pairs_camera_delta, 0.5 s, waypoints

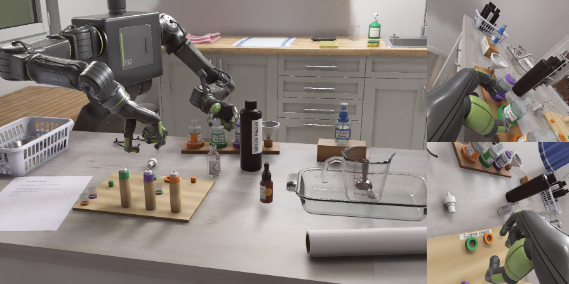R -164 26 1250, 14 99 10, 87 -17 47, 25, tips 16 19 106, 16 75 108, 6 44 74, -10 40 66, -22 39 59. L 26 -58 1548, -16 55 -82, -98 -3 18, 50, tips 15 -15 125, 23 -79 126, 6 -79 125, -10 -41 66, -21 -39 60. Base. Camera 512, -3 -95 -32

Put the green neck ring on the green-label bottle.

R: position x=+2 y=+47 z=+17 rotation rx=+3.0 ry=+1.1 rz=+0.8 grip=+1 thumb thumb_x=+0 thumb_y=+0 thumb_z=+1 index index_x=+0 index_y=+0 index_z=+0 middle middle_x=+0 middle_y=+0 middle_z=+0 ring ring_x=+0 ring_y=+0 ring_z=+0 little little_x=+1 little_y=+0 little_z=-1 | L: position x=+0 y=+0 z=+0 grip=+1 thumb thumb_x=+0 thumb_y=+0 thumb_z=+0 index index_x=+0 index_y=+0 index_z=+0 middle middle_x=+0 middle_y=+0 middle_z=+0 ring ring_x=+0 ring_y=+0 ring_z=+0 little little_x=+0 little_y=+0 little_z=-1 | base forward=+0 left=+0 turn_left=+0.0
